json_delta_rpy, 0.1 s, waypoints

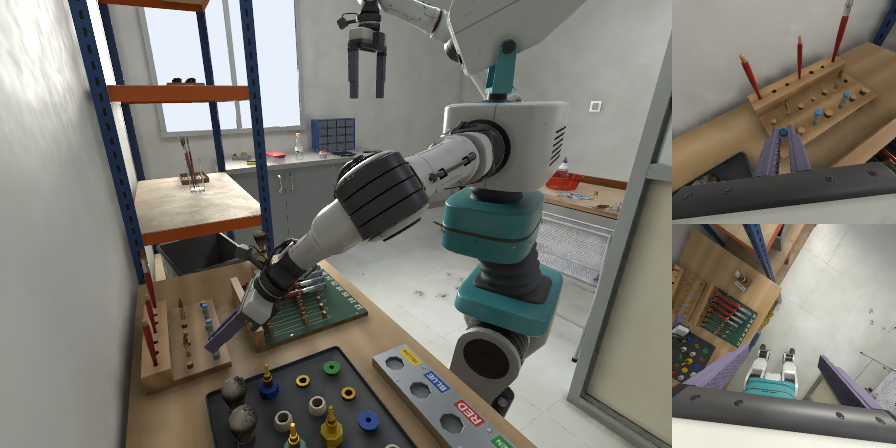R 440 -27 1338, 0 0 -100, 0 -100 0, 128. L 407 585 856, 54 46 -71, 65 -76 0, 14. Base. Camera -148 869 1316, 59 -73 -34, -78 -62 -2

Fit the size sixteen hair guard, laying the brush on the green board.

{"right": {"position": {"x": -0.3, "y": -1.1, "z": -0.2}}, "left": {"position": {"x": 0.0, "y": 0.0, "z": 27.0}, "grip": 0.00}}
